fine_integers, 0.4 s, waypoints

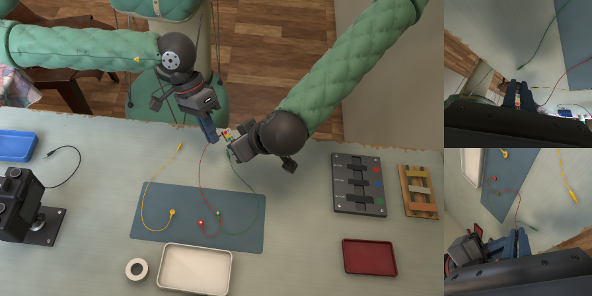R 656 372 99, 32 46 -83, -47 -68 -56, 5. L 646 430 74, -32 -46 -83, 82 -57 0, 10. Camera 1127 509 807, -53 -13 -84, -25 97 1
65603,37173,9852,-24456,7675,-2362,486,64573,43027,7404,24565,12786,-7451,1006

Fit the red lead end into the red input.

65472,37316,9780,-24574,7643,-2286,33,64571,43029,7412,24563,12789,-7450,23
